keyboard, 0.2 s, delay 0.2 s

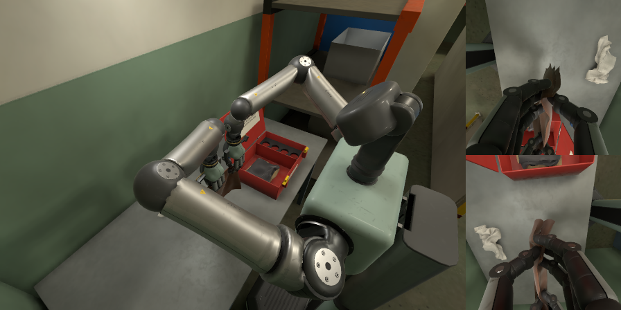R -4 703 664, -2 100 -2, 82 0 -57, 2, tips 0 -13 143, 23 -6 143, 0 6 147, -23 -3 145. L -84 702 556, 2 100 3, -81 -1 59, 1, tips 0 15 144, 23 3 143, 0 -5 147, -23 3 145. Base. Camera 1016, -1 69 73, 100 1 0

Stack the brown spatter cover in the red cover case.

R> x2 L> x1 B -2 -54 0.0
